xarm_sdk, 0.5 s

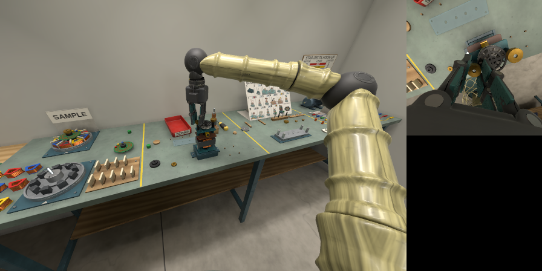R 677 -149 204, 0 0 -100, -58 -82 0, 22. Base. Head -15 33. Camera 136 -24 478, 81 -22 -54, -27 -96 0
arm.set_servo_cartesian([676.7, -148.6, 204.1, -179.9, -0.1, -35.1])
arm.set_gripper_position(169)
base.move(0.0, 0.0, 0.0)
head.move(-15.5, 33.0)

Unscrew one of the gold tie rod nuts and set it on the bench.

arm.set_servo_cartesian([677.0, -149.0, 202.9, -179.4, -0.3, 20.6])
arm.set_gripper_position(0)
base.move(0.2, 0.0, 0.0)
head.move(-15.6, 33.0)
